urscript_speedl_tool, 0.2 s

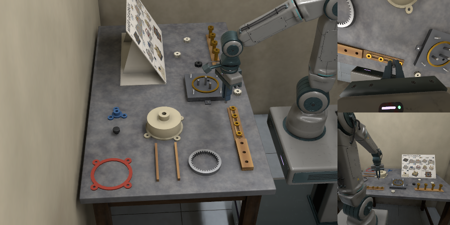R 208 1049 1297, 0 100 0, -41 0 91, 9. Base. Camera 1161, 0 66 75, 100 0 0

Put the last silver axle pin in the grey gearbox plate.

speedl(in_tool([-0.041, 0.226, -0.014, 0.02, 0.01, 0.19]), a=5)
rq_move(255)
set_base([0.000, 0.000, 0.00])
